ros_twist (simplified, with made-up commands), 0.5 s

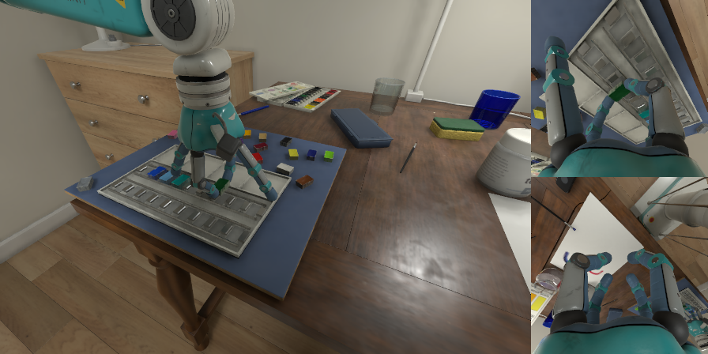R 336 -271 209, 0 1 -100, 0 100 1, 34, tips 0 -24 123, 24 0 123, 0 24 123, -24 0 123. L 361 237 49, 0 -1 -100, -99 -12 0, 24, tips 0 18 123, 85 0 118, 0 -19 123, -83 0 118. Base. Head 29 37. Camera 153 42 266, 70 39 -60, 48 -87 0

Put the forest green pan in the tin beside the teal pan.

right_twist: {linear: {x: 0.000, y: 0.000, z: 0.000}, angular: {x: 0.00, y: 0.00, z: 0.00}}
right_gripper: {position: 0.034}
right_thumb: {thumb_x: 0.000, thumb_y: 0.000, thumb_z: 0.000}
right_index: {index_x: 0.000, index_y: 0.000, index_z: 0.000}
right_middle: {middle_x: 0.000, middle_y: 0.000, middle_z: 0.000}
right_ring: {ring_x: 0.000, ring_y: 0.000, ring_z: 0.000}
left_twist: {linear: {x: 0.006, y: 0.109, z: -0.014}, angular: {x: 0.00, y: 0.00, z: -0.13}}
left_gripper: {position: 0.010}
left_thumb: {thumb_x: 0.000, thumb_y: 0.000, thumb_z: 0.000}
left_index: {index_x: -0.002, index_y: 0.000, index_z: 0.002}
left_middle: {middle_x: 0.000, middle_y: 0.000, middle_z: 0.000}
left_ring: {ring_x: 0.006, ring_y: 0.000, ring_z: 0.003}
cmd_vel: {linear: {x: 0.000, y: 0.000}, angular: {z: 0.000}}
head: {pan: 0.00, tilt: 0.00}
